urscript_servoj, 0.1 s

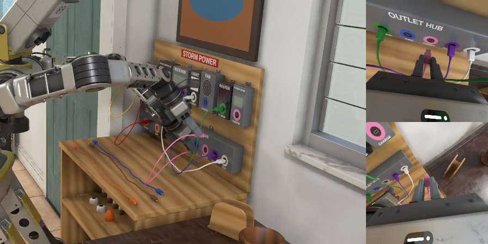R joints 116 30 -115 91 -106 59 -112, 609 -137 231, 64 0 -76, 0 -100 0, 14. L joints 96 5 -115 67 -116 70 -83, 630 67 103, 58 27 -77, 41 -91 -1, 17. Torso joints 377. Base. Camera 351 -1582 665, 14 95 -27, 99 -12 7
servoj([2.0165, 0.5269, -2.0005, 1.5939, -1.8424, 1.0336, -1.9469]) # right
rq_move(223) # right
servoj([1.6832, 0.0928, -2.0078, 1.1743, -2.0274, 1.2250, -1.4530]) # left
rq_move(216) # left
set_torso([0.377])
set_base([0.000, 0.000, 0.0000])

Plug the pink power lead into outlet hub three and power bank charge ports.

servoj([2.0155, 0.5264, -2.0008, 1.5932, -1.8434, 1.0339, -1.9452]) # right
rq_move(255) # right
servoj([1.6806, 0.0943, -2.0105, 1.1671, -2.0352, 1.2159, -1.4527]) # left
rq_move(255) # left
set_base([0.000, 0.000, -0.0003])
